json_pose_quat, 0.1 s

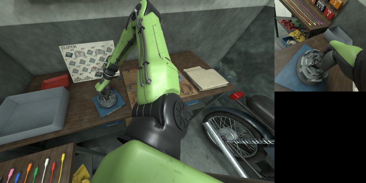R 434 -321 88, -1 1 -100, 52 85 1, 0, tips 16 37 123, 17 54 124, 6 44 72, -10 40 64. Base. Head -66 52. Camera 80 -69 610, 25 -56 -79, -91 -41 0
{"arm": {"position": [0.434, -0.321, 0.088], "rotation": [0.005, -0.272, -0.962, -0.005], "gripper": 0.000, "thumb": [0.016, 0.037, 0.123], "index": [0.017, 0.054, 0.124], "middle": [0.006, 0.044, 0.072], "ring": [-0.010, 0.040, 0.064]}, "base": [0.000, 0.000, 0.000], "head": [-1.153, 0.909]}

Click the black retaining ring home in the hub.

{"arm": {"gripper": 0.004, "thumb": [0.015, 0.033, 0.124], "index": [0.016, 0.061, 0.125], "middle": [0.006, 0.044, 0.074], "ring": [-0.010, 0.041, 0.066]}}
